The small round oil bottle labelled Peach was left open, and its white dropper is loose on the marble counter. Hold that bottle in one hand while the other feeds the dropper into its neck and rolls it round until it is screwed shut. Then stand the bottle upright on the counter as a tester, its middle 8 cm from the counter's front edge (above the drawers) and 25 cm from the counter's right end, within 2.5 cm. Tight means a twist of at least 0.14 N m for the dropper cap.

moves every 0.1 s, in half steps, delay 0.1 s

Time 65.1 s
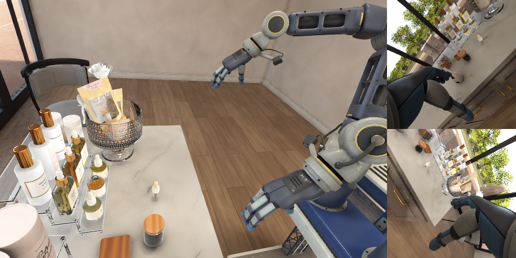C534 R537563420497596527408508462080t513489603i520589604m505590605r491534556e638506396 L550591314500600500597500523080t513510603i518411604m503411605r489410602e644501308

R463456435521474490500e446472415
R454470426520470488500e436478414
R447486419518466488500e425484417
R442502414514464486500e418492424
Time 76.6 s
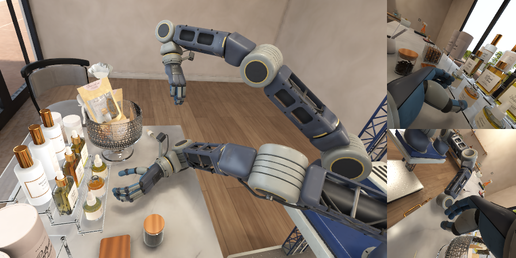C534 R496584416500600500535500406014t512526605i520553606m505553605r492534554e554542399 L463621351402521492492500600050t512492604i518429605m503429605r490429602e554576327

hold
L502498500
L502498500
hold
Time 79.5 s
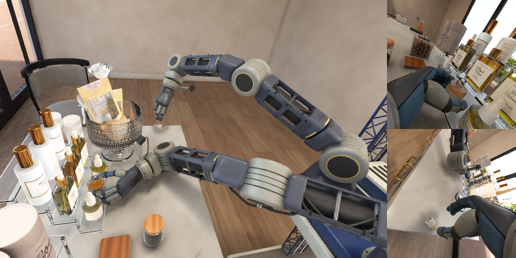C534 R481619444480598506473500404039t512513605i520565606m505566605r492534556e555557416 L449624349402521492492500600050t512492604i518429605m503429605r490429602e555591334

hold
R504498498500500500500
hold
R502496498
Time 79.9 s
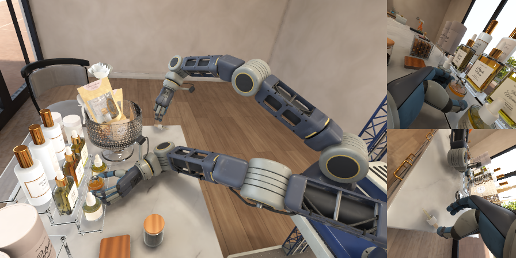C534 R481619444480598506472500404039t512513605i520565606m505566605r492534556e555556416 L449624349402521492492500600050t512492604i518429605m503429605r490429602e555591334

hold
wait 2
R502496496
hold
hold
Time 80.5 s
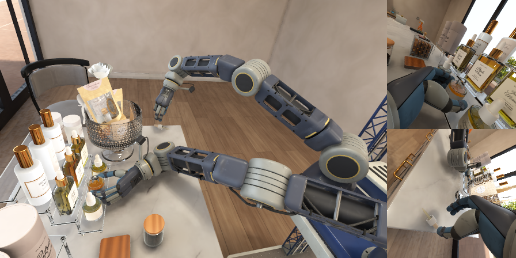C534 R481619443480598506472500404039t512513605i520565606m505566605r492534556e555556415 L449624349402521492492500600050t512492604i518429605m503429605r490429602e555591334

hold
R502512500t500505500i500498500m500499500 Lt500494500i500505500m500505500r500505500
R502528500t501513498i499493499m500495499r500500498
R504540500t501506499i500497499m500498499r500500499 Lt500494500i500505500m500505500r500505500
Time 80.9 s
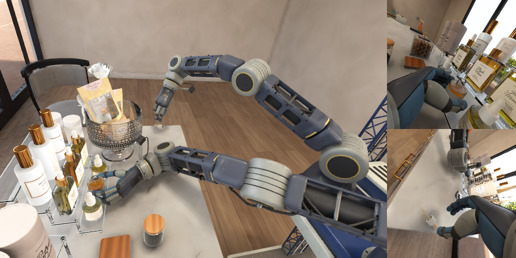C534 R481621443480598506472500404037t512515605i520564606m505565605r492534556e554558416 L449624349402521492492500600046t512490604i518431605m503431605r490431602e555591334

R504542500t500499500m500498500r500500501 Lt500496500i500505500m500505500r500505500
R502534500r500500501 Lt500496500i500505500m500505500r500505500
R502526498i500502501 Lt500501500i500505500m499500500r500505500
R502520498 Lt501493499m500502499r500505500
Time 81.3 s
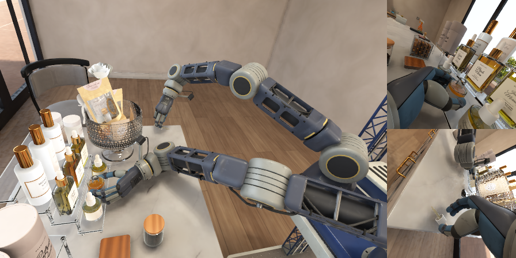C534 R481629444480598506472500404032t513518604i520562605m505563605r492534556e554561417 L449624349402521492492500600038t512487604i518437605m503436606r490437602e555591334

R502518498t500499500 Lt502477495i500510498m500506498r500503500
R502510500 Lt504462487i499518495m501511497r500505499
Re495506495 Lt504460484i499521493m500511497r500506498
Lt503461484i499523493m500514497r500507498
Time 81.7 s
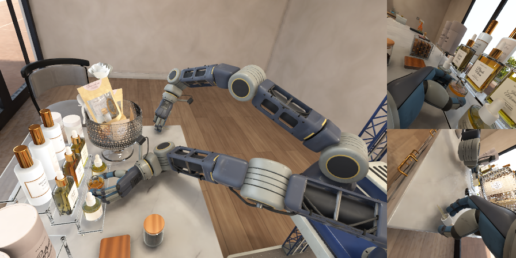C534 R481633444480598506472500404034t512516604i520563606m505563605r492534556e553562417 L449624349402521492492500600034t513484604i517438605m503436605r489439602e555591334

Li500524492m500514496
Rt500505500i500494499m500496500 L504498498r501506499
hold
Rt500505500i500494500m500495500
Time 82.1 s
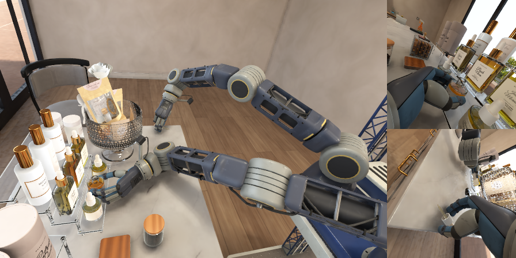C534 R481633444480598506472500404030t512518604i520560605m505561605r492534556e553562416 L449624349402521492492501600033t514484604i518439605m503437605r489440602e555590334

Rt500504500i500496500m500496500
Rt500504500i500496500m500496500
Rt500504500i500495500m500496500
Rt500504500i500495500m500495500
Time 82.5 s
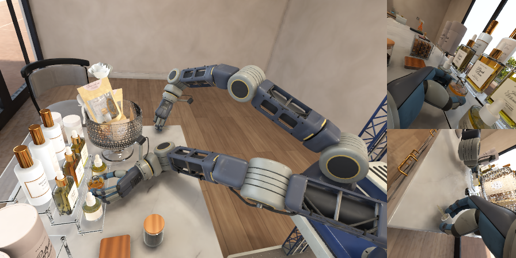C534 R481633444480598506472500404020t513523605i520555605m505556605r492534556e553562416 L449624349402521492492500600033t514484604i518439605m503437605r490440602e555590334

Rt500501500i500499500m500499500 Lt502460483i499522493
Rt501507498i499498499m500498499r500500499
R502498498t501512496i499496498m500496498r500500497
Rt502515495i499494498m500494497
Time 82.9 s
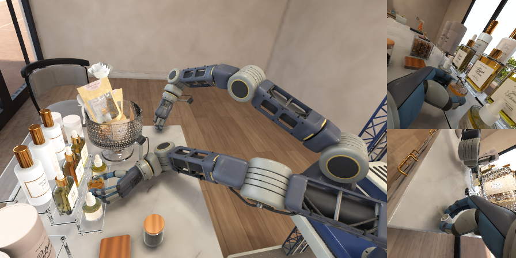C534 R481633444480598506472500404018t513524605i520554605m505555605r492534555e553562416 L449624349402521492492500600033t514484605i518439605m503437605r490440602e555590334

Rt501513496
Rt501513496i499492498m500493497r500500498
Rr500500498
Rr500500498
